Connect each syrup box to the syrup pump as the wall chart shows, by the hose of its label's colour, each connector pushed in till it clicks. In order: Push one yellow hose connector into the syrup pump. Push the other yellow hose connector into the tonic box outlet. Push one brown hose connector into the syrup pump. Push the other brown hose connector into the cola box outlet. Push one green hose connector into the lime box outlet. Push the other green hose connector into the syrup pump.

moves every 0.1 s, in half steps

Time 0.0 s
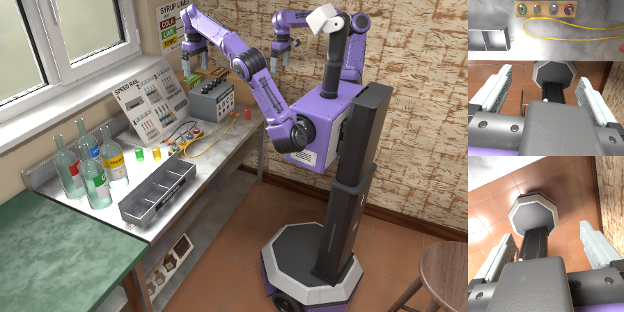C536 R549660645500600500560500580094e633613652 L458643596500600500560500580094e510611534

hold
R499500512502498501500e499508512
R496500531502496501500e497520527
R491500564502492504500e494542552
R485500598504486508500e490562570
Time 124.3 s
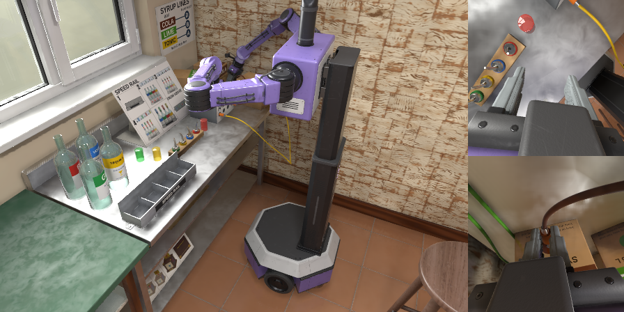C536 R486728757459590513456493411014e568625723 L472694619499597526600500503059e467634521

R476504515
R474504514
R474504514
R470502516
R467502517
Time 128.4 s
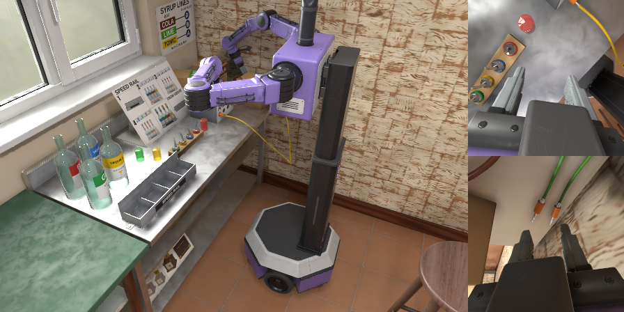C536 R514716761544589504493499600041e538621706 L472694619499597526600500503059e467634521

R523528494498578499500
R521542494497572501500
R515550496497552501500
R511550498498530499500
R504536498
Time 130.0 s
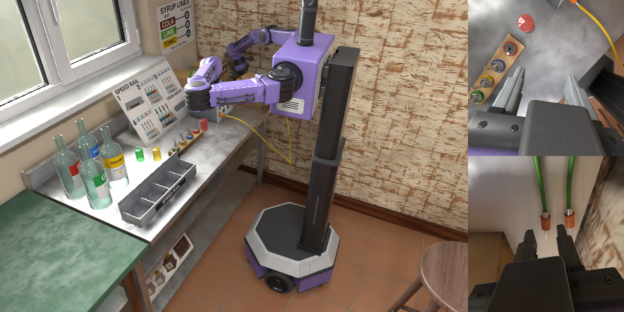C536 R519731760540590484537500593031e541641710 L472694619499597526600500503059e467634521

R506544499
R503532499
R502520501
R500510500
hold
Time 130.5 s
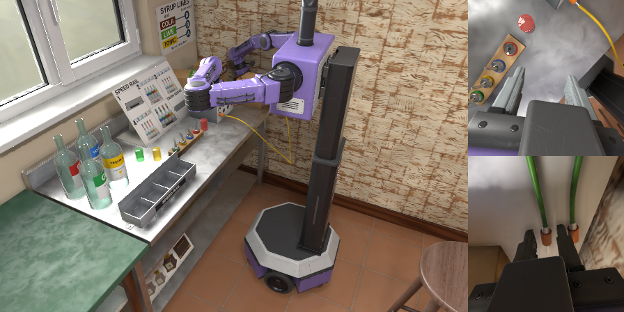C536 R520737760539591484538500592031e542647710 L472694619499597526600500503059e467634521

hold
R500500500500502500495
R500500500
hold
R500500500
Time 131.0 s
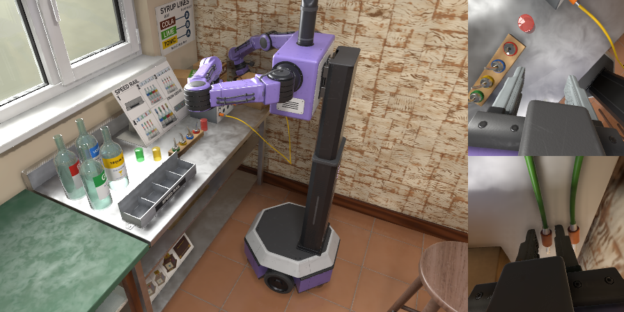C536 R519737760538591484539500592026e542648710 L472694619499597526600500503059e467634521

hold
hold
R500500500500498500474
hold
hold
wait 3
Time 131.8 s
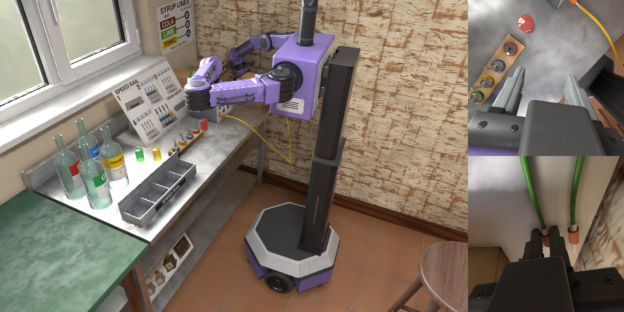C536 R519737760539591484538500592014e542648710 L472694619499597526600500503059e467634521

R501478498503502502500
R499452497504504505500
R496412495505510511500
R494382491504516515500
R488364489506524516500
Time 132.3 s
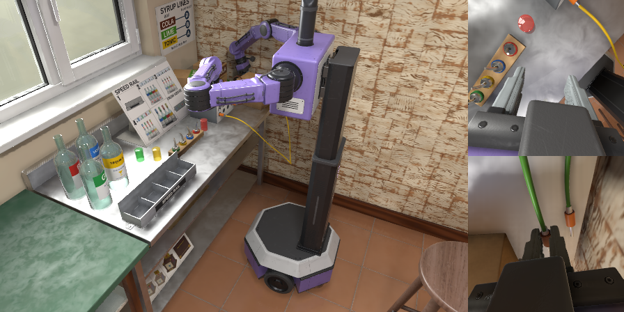C536 R519729760535593485541499591014e543629711 L472694619499597526600500503059e467634521

R478358490506534516500e540368501
R461360491506548516500
R444366494504562515500
R428382496503572514500
R418398496501578513500
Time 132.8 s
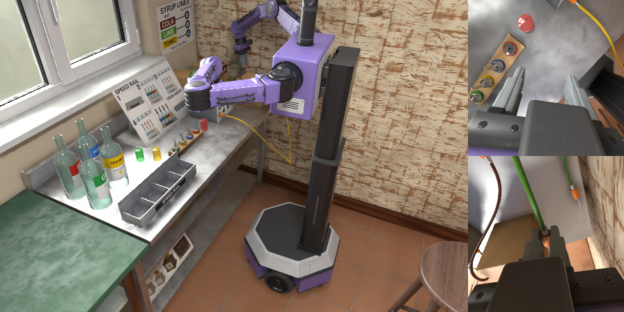C536 R510699758516597481570502571014e549608710 L472694619499597526600500503059e467634521

R415416498501580513500
R411430501501582513500
R411440501502584511500
R413448500501584510500
R420454495502584508500
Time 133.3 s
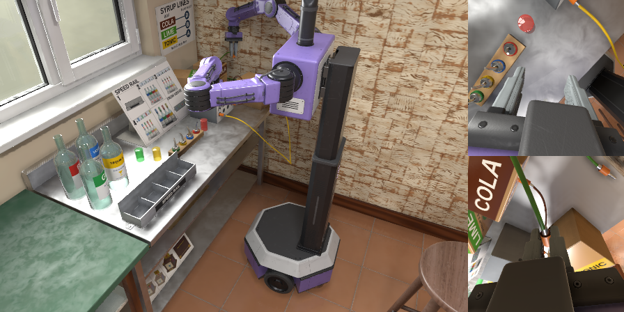C536 R493684758497598478598508521014e546606708 L472694619499597526600500503059e467634521

R426462492501582506500
R435470486501582503500
R444480480499582502500
R451490472497584501500
R460500466496582499500
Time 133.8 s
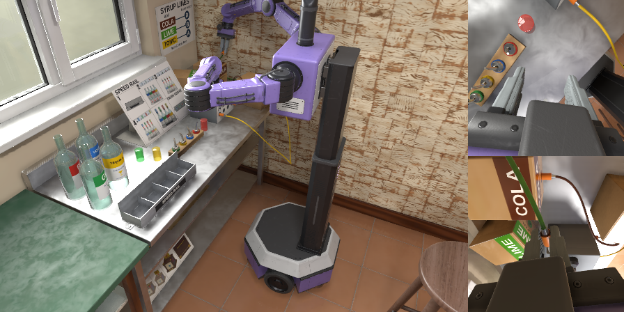C536 R479679755483597484592510463014e543602703 L472694619499597526600500503059e467634521

R467508456493582500500
R474518452491582499500
R482526445487582501500
R487534443486582500500
R488544439486580503500
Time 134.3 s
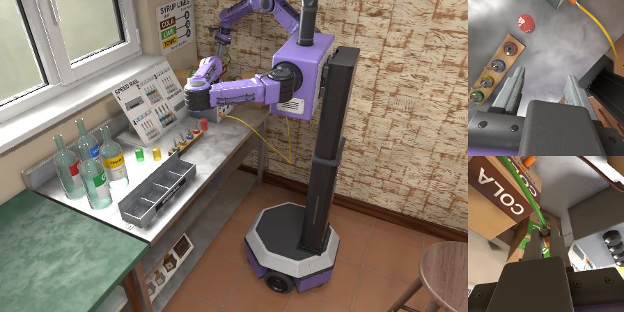C536 R474683745476596489557505418014e540595695 L472694619499597526600500503059e467634521

R488556439485580504500
R485580440487578506500
R483602446488572504500
R482624455492560502500
R482632466494544501500
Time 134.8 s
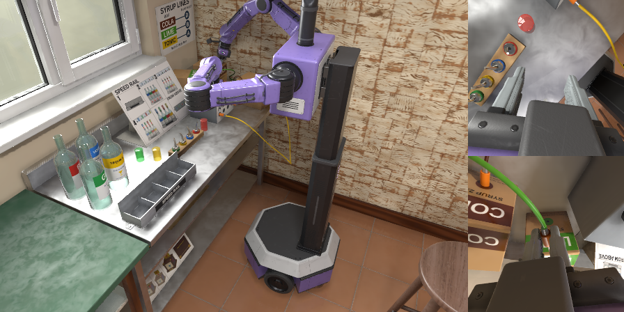C536 R470699733469595495507497400014e534596688 L472694619499597526600500503059e467634521

R484632477497528498500
R486620486498516499500
R488602492499508497500
R491580496
R494554498
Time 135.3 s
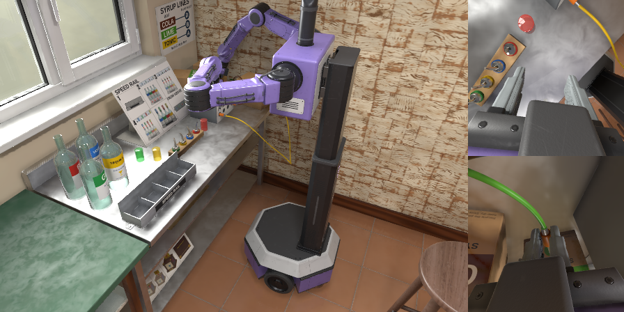C536 R468722730470595498493496400014e527611689 L472694619499597526600500503059e467634521

R496534499
R497518501
hold
R500502500
hold
hold
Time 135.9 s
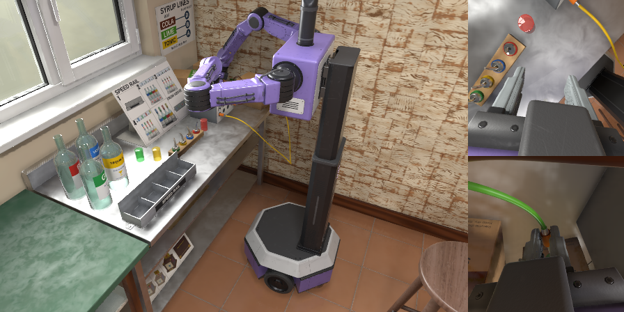C536 R467728730470595498493496400014e526615690 L472694619499597526600500503059e467634521

R496500499
R490500501499500502500
R480502501498500506500
R474502502497500508500
R477502502499500509500
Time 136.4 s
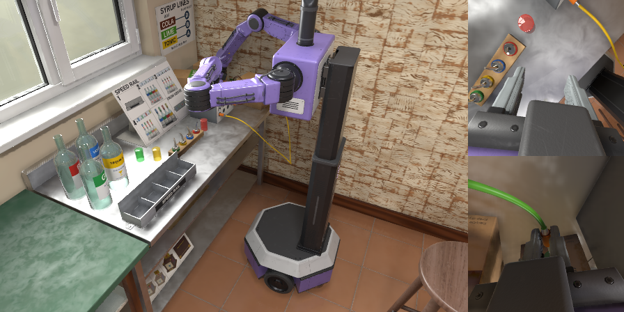C536 R464728730468595497494495400014e526617691 L472694619499597526600500503059e467634521

R482502502
R490502501499500504500
hold
hold
hold
hold
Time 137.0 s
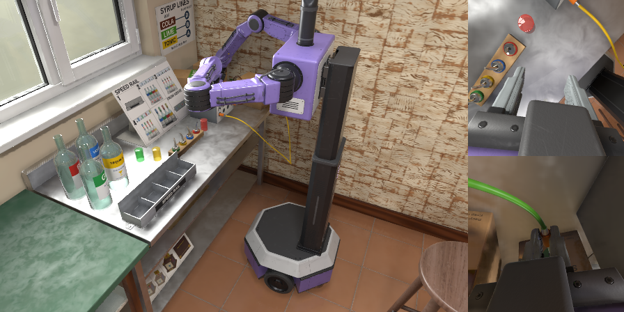C536 R462728730465594497494494400014e526618692 L472694619499597526600500503059e467634521

R496498502501500496500
R493496503503500492500
R489496505503500492500
R488496504502502494500
R486498503501502496500
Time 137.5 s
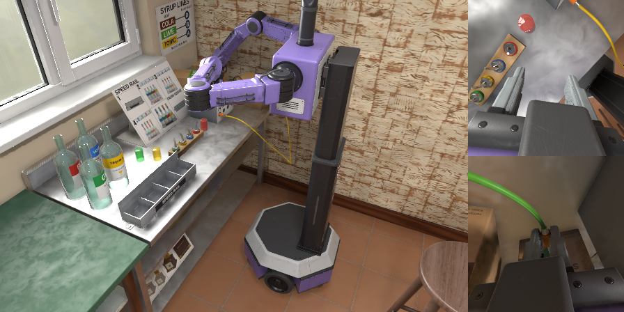C536 R461728731469595498494495400014e524620690 L472694619499597526600500503059e467634521

R486498503
R484500502501500498500
R486498500
R486498500
hold
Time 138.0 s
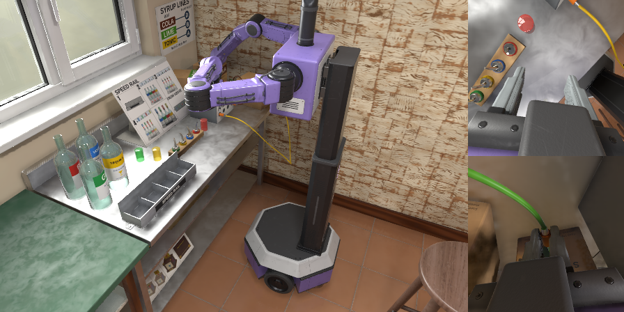C536 R458728731471596498493496400014e523623688 L472694619499597526600500503059e467634521

hold
hold
hold
R494496501
R490498501
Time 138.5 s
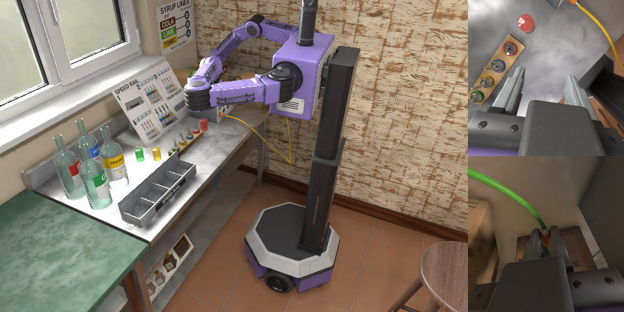C536 R457728731471596498493496400014e523623688 L472694619499597526600500503059e467634521

R484498502
R479500503
R474500502
R472500503
R472500503
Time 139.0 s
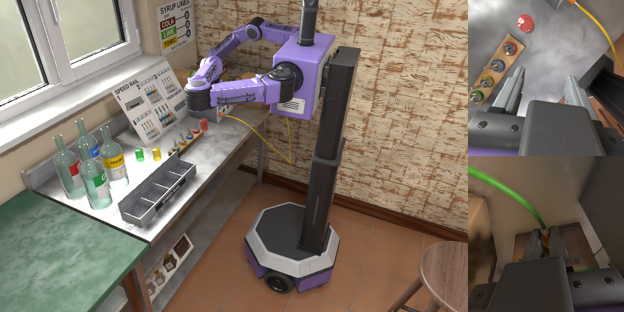C536 R455728731472596498494496400014e522626688 L472694619499597526600500503059e467634521

R469500503
R466500504
R465500503
R469500503
L496502499
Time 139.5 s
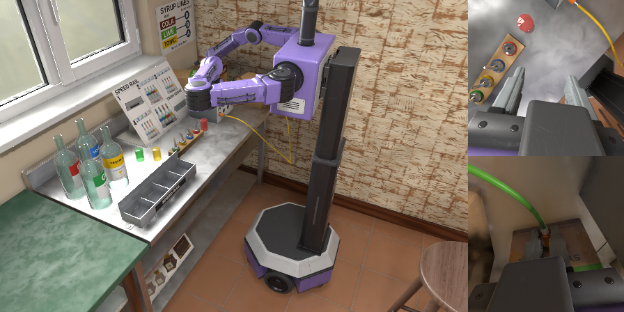C536 R452728731472596498494496400014e522631688 L472693619499597526600500503059e467634521

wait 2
R481500504
hold
R484498502
R492498502
R494498501501500506514 L496502502
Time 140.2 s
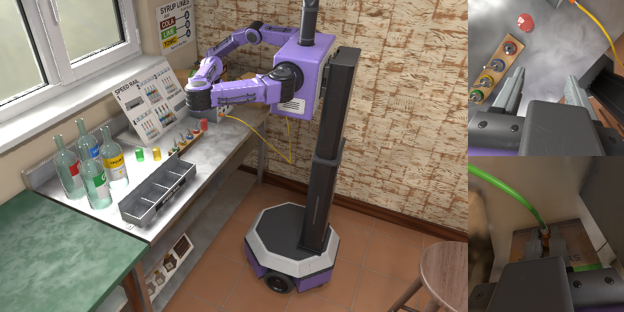C536 R452728731472596498494496400014e522630688 L472694619499597526600500503059e467634521

hold
hold
hold
R503490502 L502500501
R508474503 L501500503
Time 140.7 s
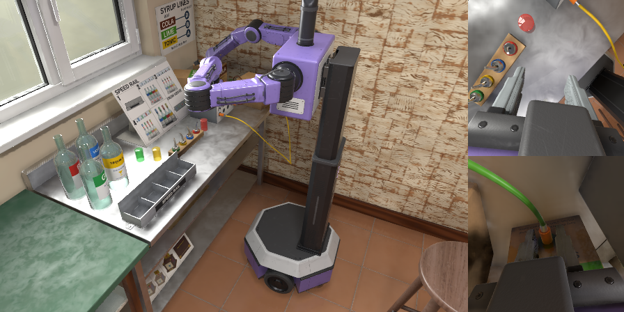C536 R451728731470595498494496400028e522629688 L472694619499597526600500503059e467634521

R515446503 L499500502
R521416502500494500500e508418488
R529392500502486501503
R539380499503476499500
R550378500504462501503 L501500498
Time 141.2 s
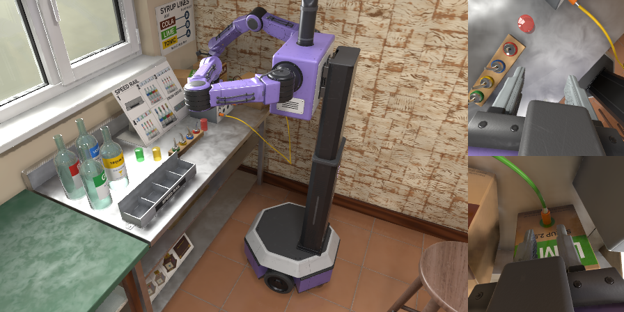C536 R456711732469595497500497400031e525612686 L472694619499597526600500503059e467634522

R565382500504446501500
R577394501503434502504
R588412498502424501500
R595432498502418501503
R599448499500416500500
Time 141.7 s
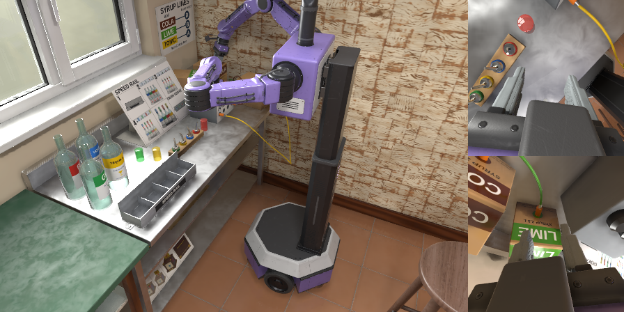C536 R469692732471595488537500407041e537593690 L472694619499597526600500503059e467634521

R603460501500414500503
R605470500498414499500
R607478502498414499500
R607482502498416499500
R607488502497416501505
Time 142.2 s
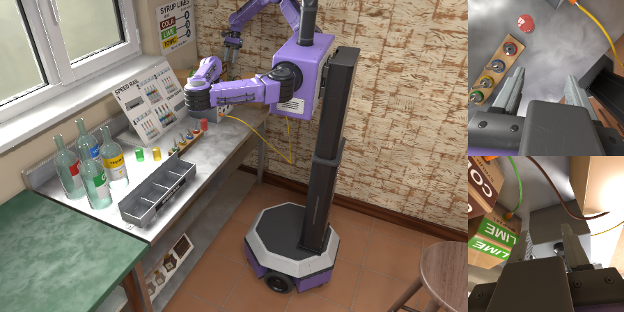C536 R490684732481595474583501444044e551586697 L472694619499597526600500503059e467634521

R607492502496414499500
R606498503497414498500
R608502504497414498500
R608508504495416497503
R608514504495416497500
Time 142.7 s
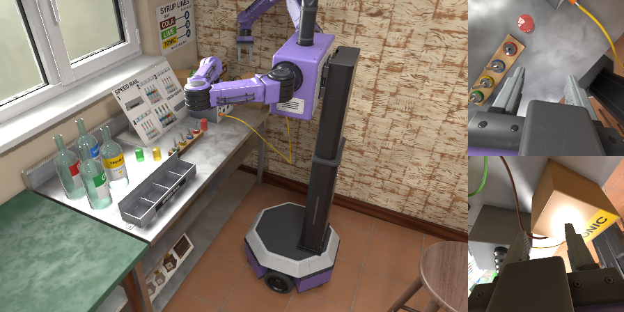C536 R513684733501594466600501506052e561585702 L472694619499597526600500503059e467634521

R607518506495416497500
R608524507495414497500
R607530509493414496500
R609540510494416494500
R608556512496418492503
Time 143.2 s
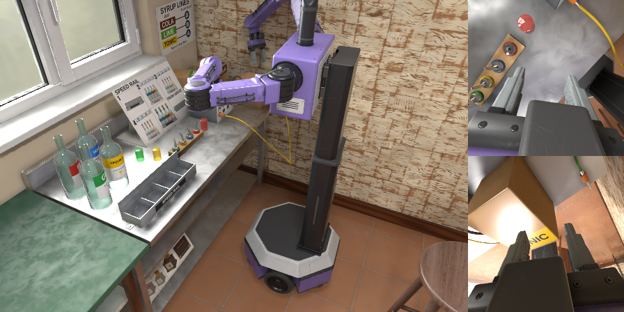C536 R534689735522593470579501561052e568585704 L472694619499597526600500503059e467634521

R608574512496422492500
R596588511496432492500
R580598510496448492500e501544534
R558590507497466493500
R536574504499480494500
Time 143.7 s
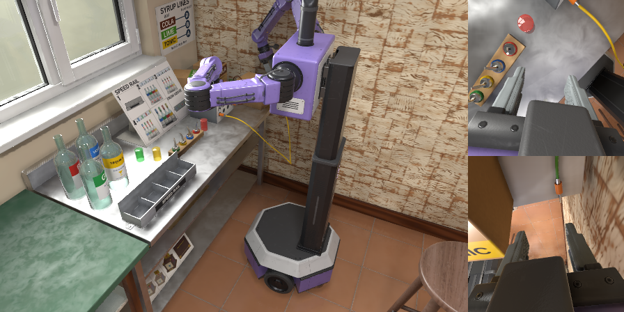C536 R553706737538590480546500589055e570591710 L472694619499597526600500503059e467634521

R519548503
R509526501
hold
hold
hold
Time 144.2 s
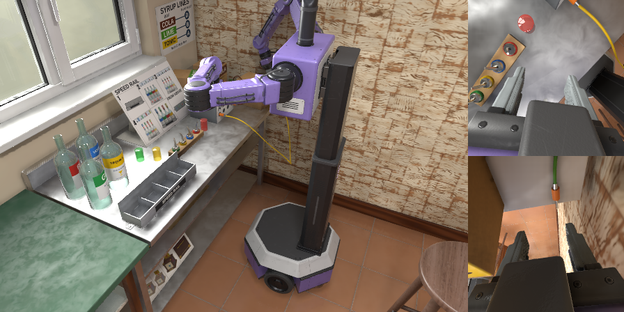C536 R555712737540590482542500591055e568595712 L472694619499597526600500503059e467634521

R504512505500500500494
R508528510499500502484
R513550516
R518566519501498503494
R520574521 L500500500
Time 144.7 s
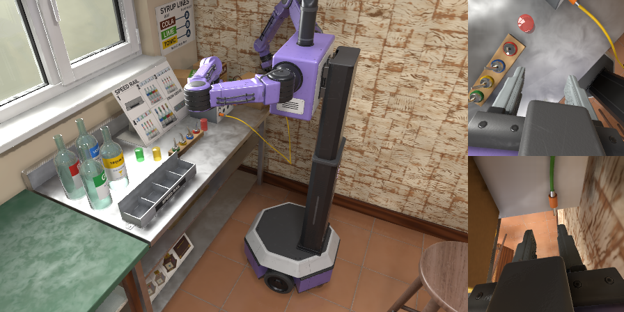C536 R557719739539590481542501591033e568600715 L472694619499597526600500503059e467634521

R518574517502498501497
R513568513e497554522
R511562509
R506554506
R503546502
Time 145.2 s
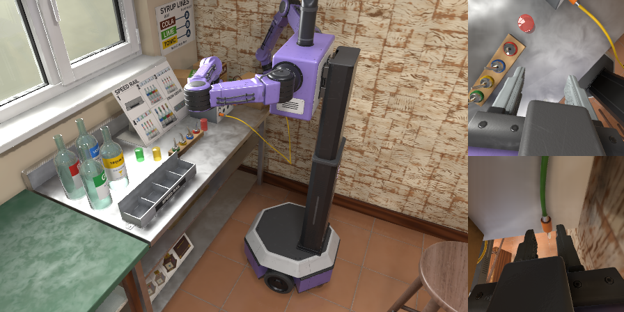C536 R560731742539590482541500591030e566611719 L472694619499597526600500503059e467634521

R501532503
R500522500
hold
hold
hold
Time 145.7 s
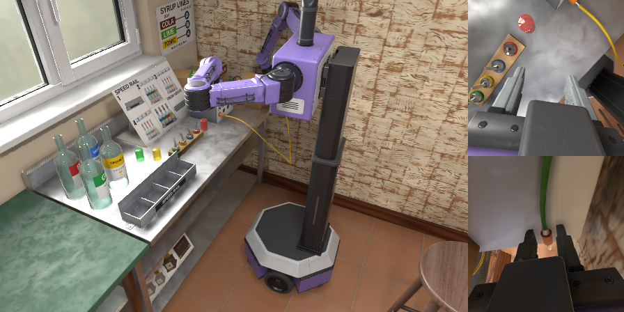C536 R560737742539590482541500591030e565614720 L472694619499597526600500503059e467634521

R500500500500500500495
hold
hold
hold
R500500500500500500475
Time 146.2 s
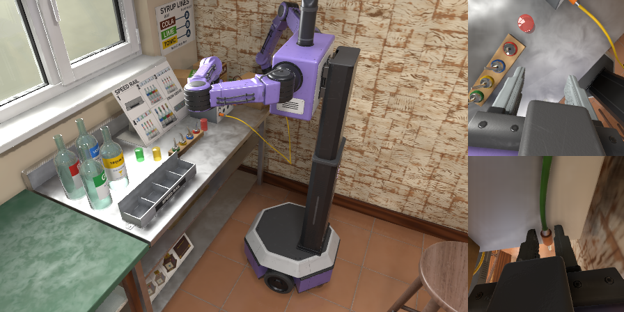C536 R560737742539590482541500591025e565614720 L472694619499597526600500503059e467634521

hold
hold
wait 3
R499478497501500503500
R497452498501502503500
R495414497502504504500
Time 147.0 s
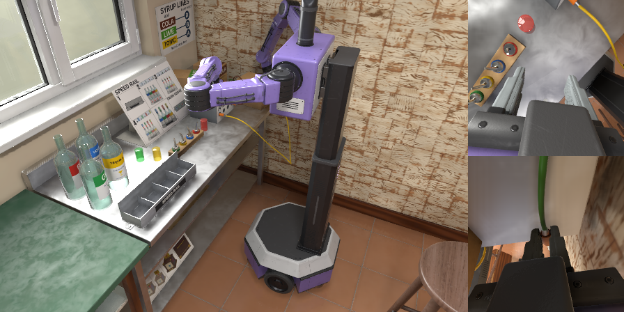C536 R559733742538591482542500591014e566612720 L472694619499597526600500503059e467634521

R494386494502508504500
R491368492503510507500e544398462
R489360488503516507500e550398454
R483358482503524507500e548402446
R476362472503534507500e541408438
